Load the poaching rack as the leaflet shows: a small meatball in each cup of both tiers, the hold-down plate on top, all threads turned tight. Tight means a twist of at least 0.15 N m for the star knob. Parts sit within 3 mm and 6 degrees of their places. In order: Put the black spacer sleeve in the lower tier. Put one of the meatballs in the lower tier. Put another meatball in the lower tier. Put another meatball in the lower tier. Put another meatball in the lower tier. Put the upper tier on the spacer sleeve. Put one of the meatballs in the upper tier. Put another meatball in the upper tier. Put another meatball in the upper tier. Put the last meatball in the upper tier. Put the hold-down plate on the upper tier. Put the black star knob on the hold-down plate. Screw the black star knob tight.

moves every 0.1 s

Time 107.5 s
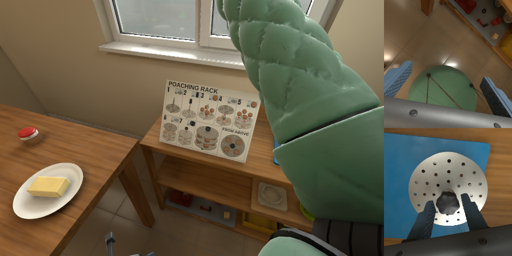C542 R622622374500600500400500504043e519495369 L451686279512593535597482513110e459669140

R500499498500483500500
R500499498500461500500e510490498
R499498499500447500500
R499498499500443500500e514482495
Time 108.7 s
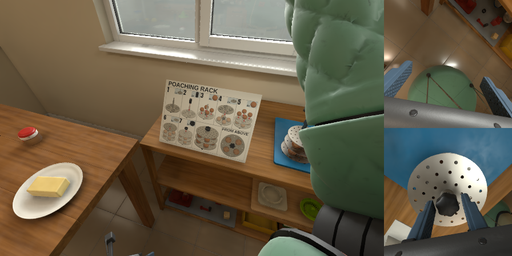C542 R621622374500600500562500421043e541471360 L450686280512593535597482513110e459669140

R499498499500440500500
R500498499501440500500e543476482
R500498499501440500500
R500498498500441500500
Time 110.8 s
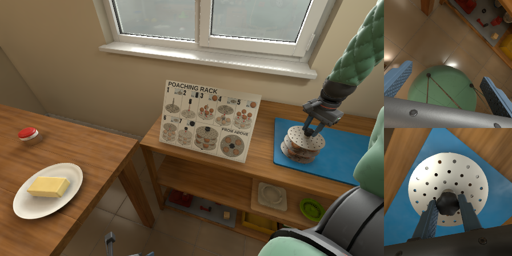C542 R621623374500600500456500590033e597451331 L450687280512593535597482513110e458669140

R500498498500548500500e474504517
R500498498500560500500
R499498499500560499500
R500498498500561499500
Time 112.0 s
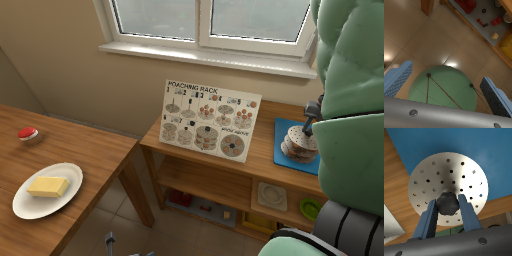C542 R621622374499600500590501456033e552464355 L450686280512593535597482513110e459669140

R501498498500561499500
R501498499500560500500e462531519
R501498499499559500500
R501498498499559499500e468530515
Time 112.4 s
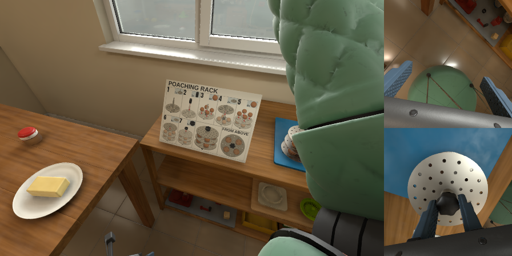C542 R621622374499600501513501401033e536476362 L450686279512593535597482513110e459669140

R500498498499559499500
R501498498499559499500
R501498498499557500500e477527511
R500498498499556500500
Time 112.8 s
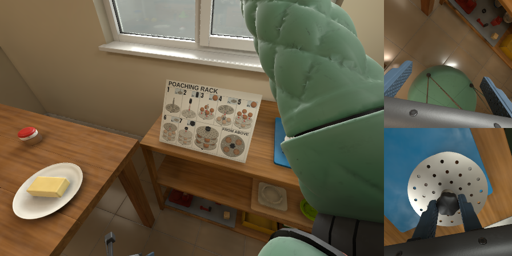C542 R622622374500600501434500425033e526486366 L451686279512593535597482513110e459669139

R501498498499557500500e482523508
R500498498499557500500
R500498498499556500510e486520507
R500497498500539500509
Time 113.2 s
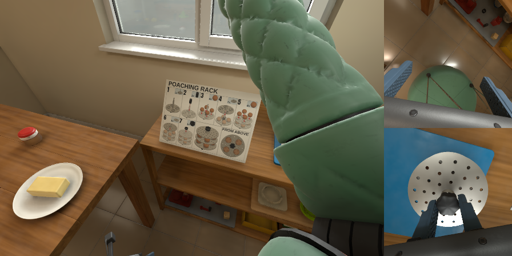C542 R622623374500600500400500496033e520494369 L451686279512593535597482513110e459669139

R500497498500518500500
R500498498
R500499499500499500500
R500499499500483500500
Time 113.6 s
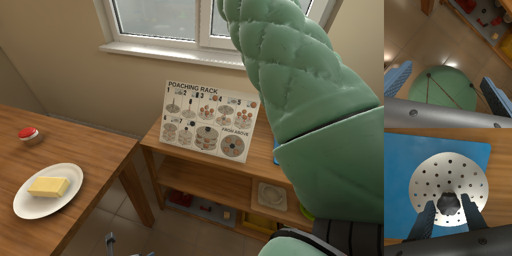C542 R622623374500600501400500501042e519495370 L451687279512593535597482513110e459669140

R499498499500461500500e507493498
R499498498500448500500e511487496
R499498498500443500500
R500498499500443499500e514484495
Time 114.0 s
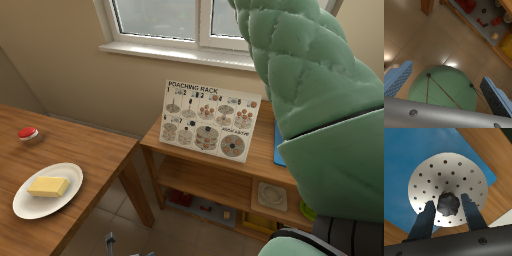C542 R622622374500600500426500432042e523489368 L451686279512593535597482513110e459669140

R500498499500444499500
R499498499500443500500e518481493
R499498498500442500500
R500498499500441500500
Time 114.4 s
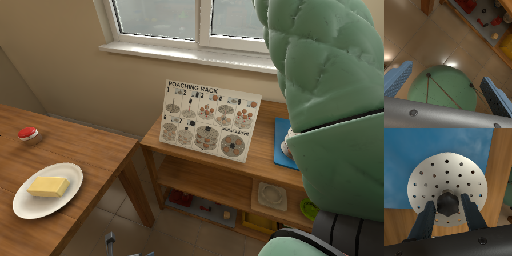C542 R622622373500600500501500400042e531480365 L451686279512593535597482513110e459669140

R500498499500441500500e526478490
R499499499500440500500
R500498498501441500500
R500498498501440500500
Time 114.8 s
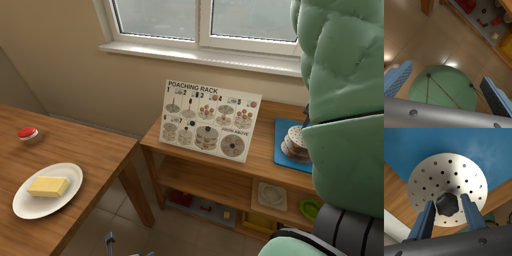C542 R622622374500600500578500437042e544469359 L450686279512593535597482513110e459669140

R499498498500441500500
R499498499500441500500
R499498499500441500500
R500498499501441500500
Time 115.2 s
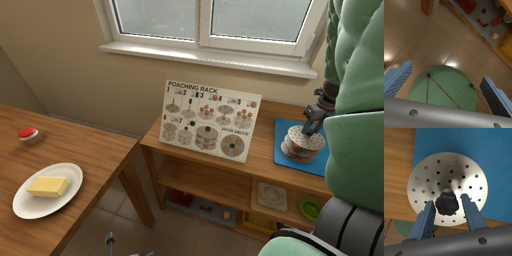C542 R622622374500600500600500509042e560459351 L450686280512593535597482513110e459669140

R499498499501441500500
R500498498500441500500
R499498498500441500500
R499498499500441500500
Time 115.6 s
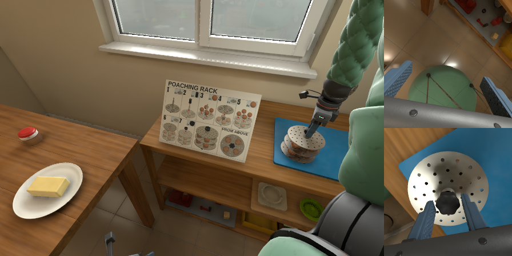C542 R621622374500600500548500588042e578453341 L450686280512593535597482513110e458669140

R499499499500441500500
R500499499500442500500
R500498499500441500500e529500487
R499498499501451500460
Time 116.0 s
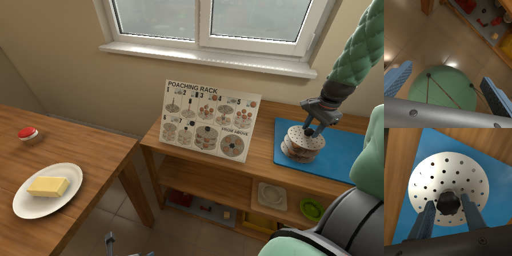C542 R621623374500600500465500594042e592451334 L450686280512593535597482513110e458669140

R499498499500476500460
R499498498500493500460
R499498498500500500468
R500498498500501500500
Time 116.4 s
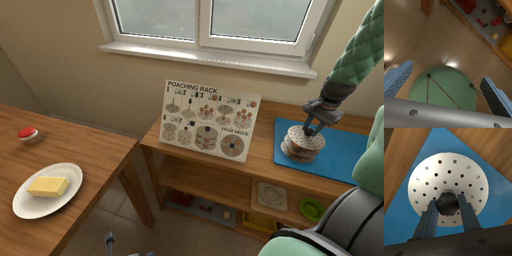C542 R621623374500600500453500588032e596451332 L450686280512593535597482513110e458669140

R500498498
hold
hold
R500498498500524500500
R500498498500549500500e474504518
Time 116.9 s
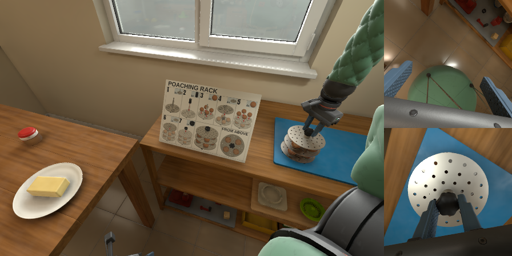C542 R621623374500600500474500597032e594451333 L450686280512593535597482513110e458669140

R500498498500560500500
R499498498500561500500
R500498498500560500500
R500498498500561500500e458512526
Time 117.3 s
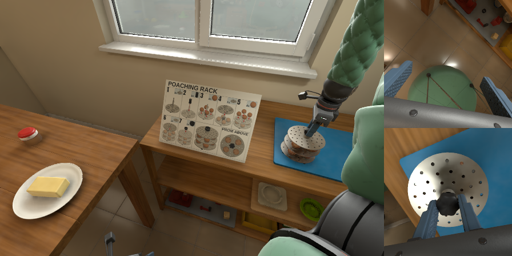C542 R621623374499600501557500582032e582452339 L450686280512593535597482513110e458669140

R500498498499561499500
R500498499499561499500
R500498499499560500500
R500498498499560500500
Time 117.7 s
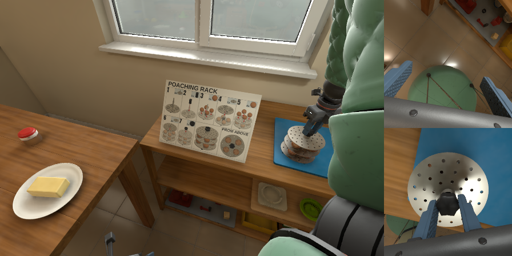C542 R621623374499600501600500509032e564458349 L450687280512593535597482513110e459669140

R501498498499561500500
R500498499499560500500
R500498499499560500500
R501498499500559499500e459532520
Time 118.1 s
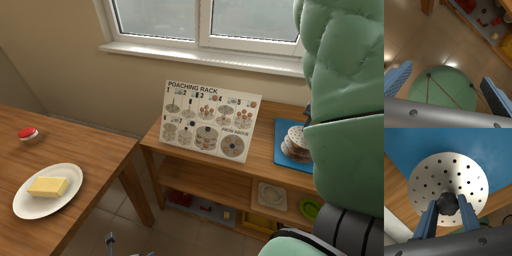C542 R621623373499600500570501429032e545469358 L450686279512593535597482513110e459669139

R501498498500560499500
R501498498499559499500
R501498498499561499500e468531515
R501497499499560499500
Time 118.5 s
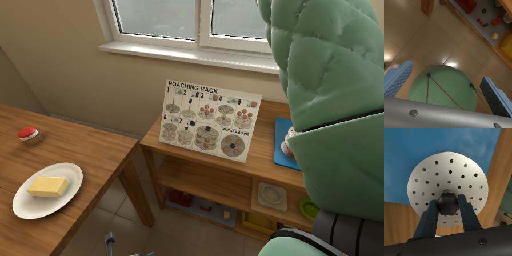C542 R621623373499600501502501400032e533479364 L450686279512593535597482513110e459669139

R501497498499559500500
R501497498499558500500e478528511
R500498498499558500500
R500497499499557500500e483523508
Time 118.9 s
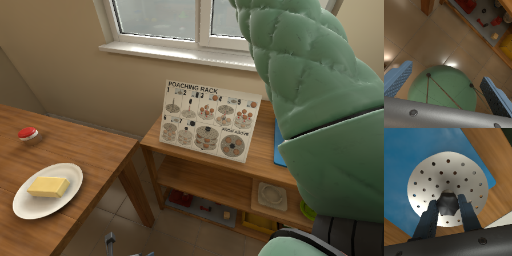C542 R621623373500600501420500440032e524489368 L450686279512593535597482513110e459669139

R500497499499557500500
R500497499499557500510e486520506
R500497499499541500500
R500497499500519500500
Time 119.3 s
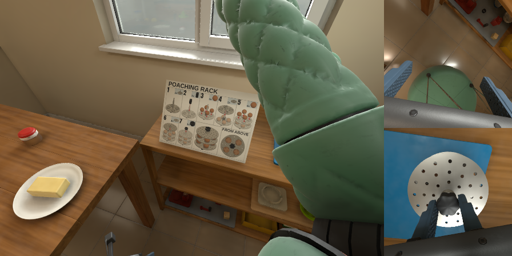C542 R622623373500600500400500501033e519496370 L451687279512593535597482513110e459669139

hold
hold
R500499499500483500500
R500499499500461500500e508492498
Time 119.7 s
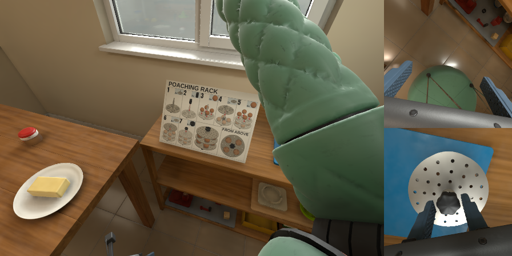C542 R622623374500600500401500488042e519496370 L451687279512593535597482513110e459669139

R499499499500448500500
R499498498500443500500e513484495
R500497498500442500500
R500498499500444500500e515483495
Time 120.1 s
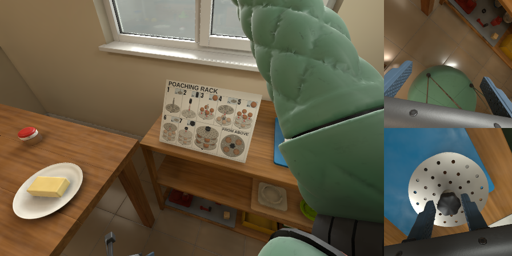C542 R622623373500600500442500419042e525488368 L451686279512593535597482513110e459669140

R499499499500443499500
R499498499500441499500e518481493
R499498498500441500500
R500498498500441500500
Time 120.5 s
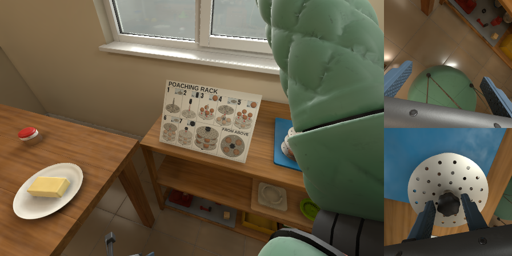C542 R622623373500600500522500403042e533479364 L451687279512593535597482513110e459669140

R500498499500440500500e528477489
R499498499500440500500
R499498499501441500500
R500498498501441500500
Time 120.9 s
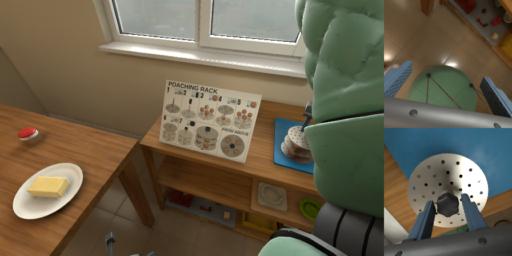C542 R622623374500600500590500455042e546468358 L450687279512593535597482513110e459669140

R500498499500441500500
R499498499500441500500
R499498499500441500500
R499498498500440500500
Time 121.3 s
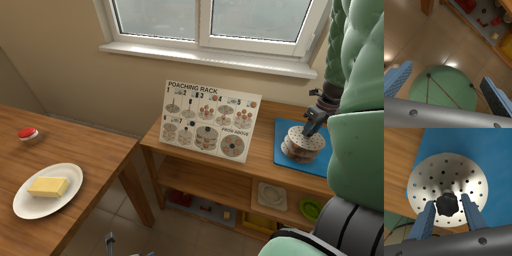C542 R621623374500600500592500540042e563458350 L450687280512593535597482513110e459669140

R500498499500440500500
R499498499500441500500
R499498499500441500500
R499498499500441500500
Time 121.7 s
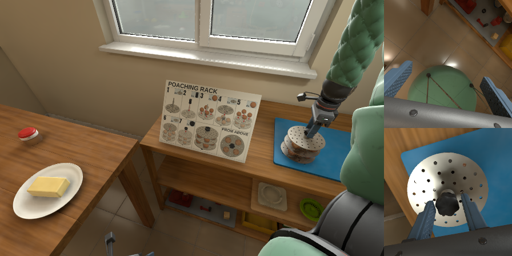C542 R621623374500600500528500596042e581453341 L450687280512593535597482513110e458669140

R500499499500441500500e533498485
R500499498500441500500
R499498498500452500460e524501490
R499497499500474500460
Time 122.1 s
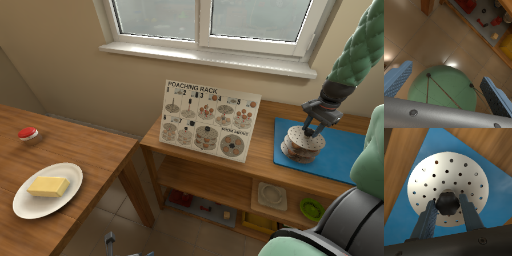C542 R621623374500600500455500589033e593451334 L450686280512593535597482513110e458669140

R499498499500493500463
hold
hold
hold
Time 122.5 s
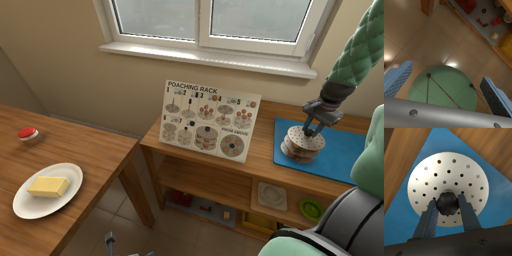C542 R621623374500600500453500588033e594451333 L450687280512593535597482513110e458669140

R500498499500522500500
R500498499500543500500e478505515
R499498499500553500500
R499498499500553500500e469507520
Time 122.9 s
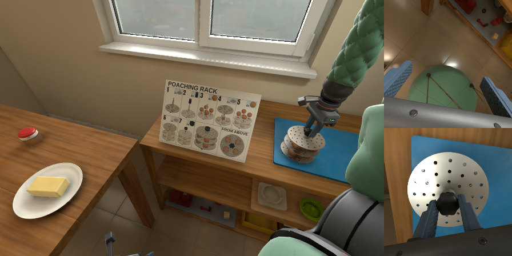C542 R621623374500600500510500599033e587452337 L450686280512593535597482513110e458669140

R500498499500552500500
R500498499500552500500
R500498500500552500500
R500498500500553500500e458515524
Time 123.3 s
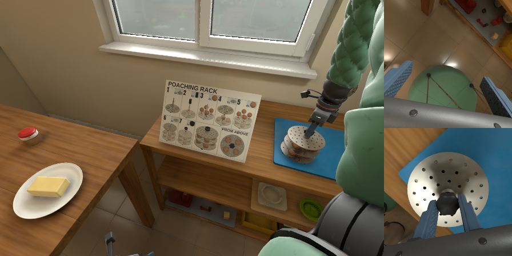C542 R621623374499600501576500565033e575454344 L450686280512593535597482513110e458669140

R500498500500552500500
R500498500499552499500
R500498500499552499500
R500498500500553499500
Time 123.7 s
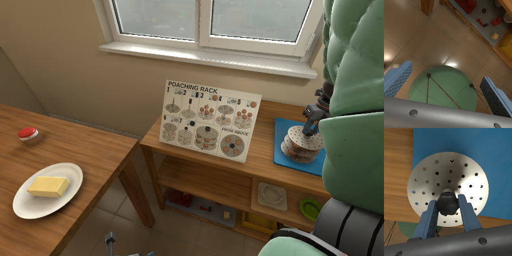C542 R621623374499600500600501494033e557461353 L450686280512593535597482513110e459669140

R500498500501552499500
R501498500500552499500
R501498500500553499500
R501498499500552499500e469526516
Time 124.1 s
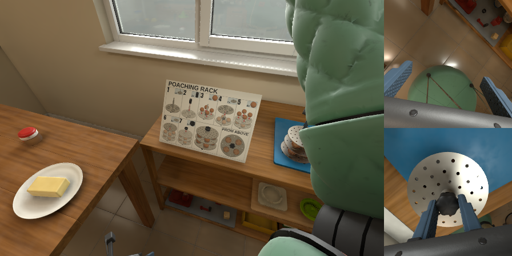C542 R621623374499600500575501433032e542471360 L450686280512593535597482513110e459669140

R501498499500552499500
R502498499500553500500
R501498498500553499500
R502498498499554499500e476526511
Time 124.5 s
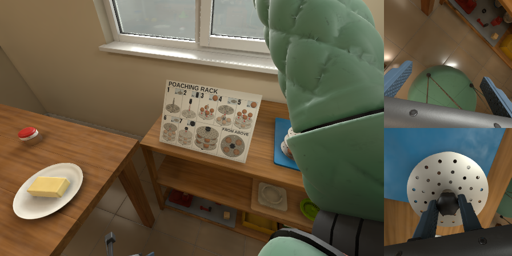C542 R621623374499600501498501400032e532480365 L450686279512593535597482513110e459669139

R501498498499553499500
R501498497500550500500
R501498497499542500500
R501498497499534500500e489515506
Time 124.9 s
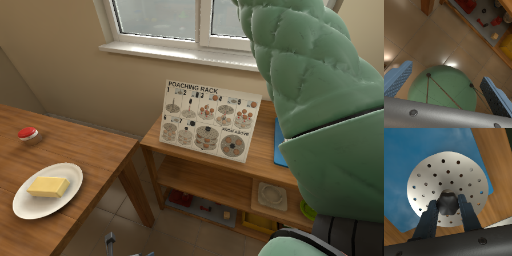C542 R621623374500600501437500423032e525488367 L451686279512593535597482513110e459669139

R501498497499530500500
R501497497499528500500
R501497497499529500500
R500498498499529500500e492513504
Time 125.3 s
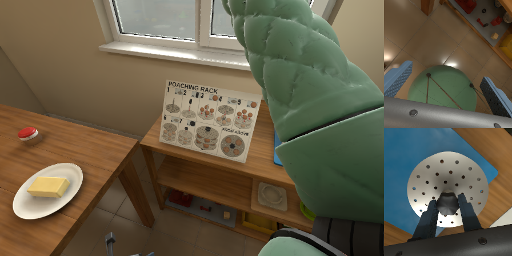C542 R621623374500600501411500455032e521492369 L451687279512593535597482513110e459669139

R500498498499529500500
R500498498500493500500
hold
R500498498
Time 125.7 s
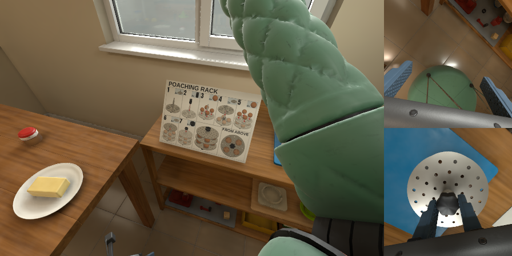C542 R621623374500600501411500454032e521493369 L451687279512593535597482513110e459669139

hold
hold
R500498498500506500500
R500498498500513500500
R500498498500517500500
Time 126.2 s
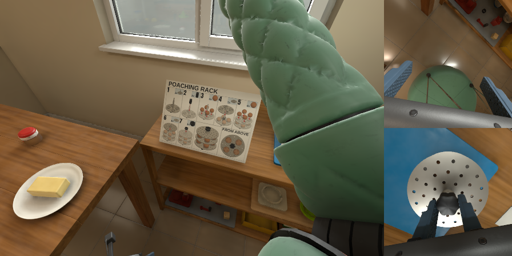C542 R621623374500600501409500459032e520494369 L451687279512593535597482513110e459669139

R500498498500517500500
R500498498500511500500
hold
hold
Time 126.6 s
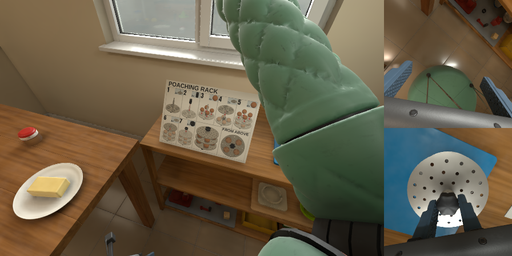C542 R622623374500600501403500475032e519496370 L451686279512593535597482513110e459669139

R500498498500502500516
hold
hold
R499498499
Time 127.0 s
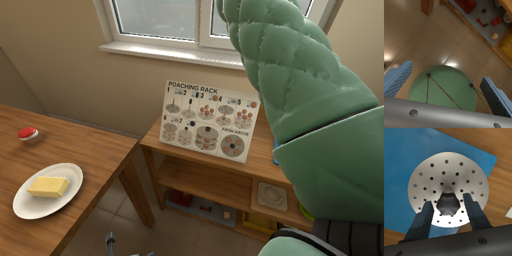C542 R622623374500600501403500476048e519496370 L451686279512593535597482513110e459669139

R499497499
R499489499e500492496
R500478499e497487493
R500463498e490484489
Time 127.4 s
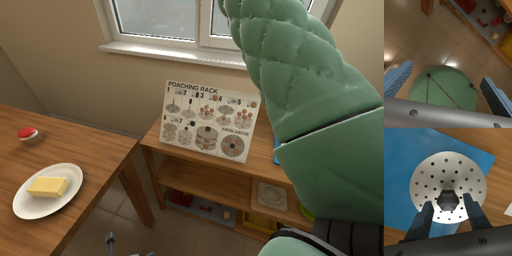C542 R622619374500600501403500477048e518492368 L451686279512593535597482513110e459669139

R499452498e485481485
R499447499
R500451498
R500463499
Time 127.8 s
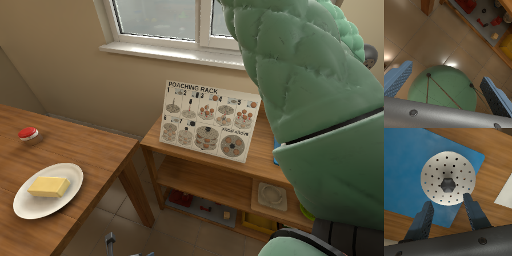C542 R622599374500600501403501477048e512483361 L451687280512593535597482513110e459669140

R500477499
R500488499
hold
hold
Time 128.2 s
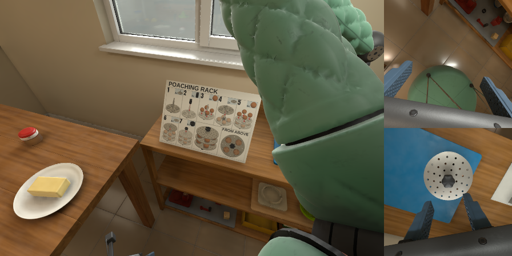C542 R622593374500600501403500477048e511481359 L451687280512593535597482513110e459669140

hold
hold
hold
R500498498
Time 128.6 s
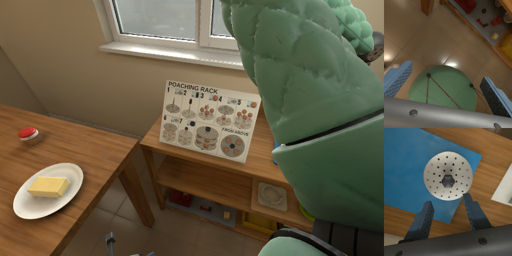C542 R622593374500600501403500477048e511481359 L451687280512593535597482513110e459669140

hold
hold
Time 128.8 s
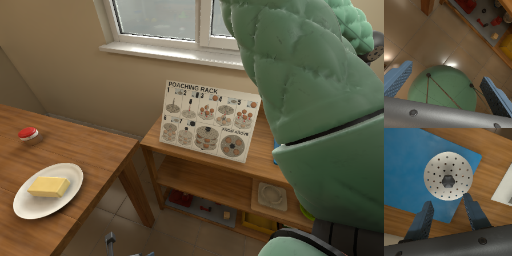C542 R622593374500600501403500477048e511481359 L451687280512593535597482513110e459669140

hold
hold
hold
hold
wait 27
done
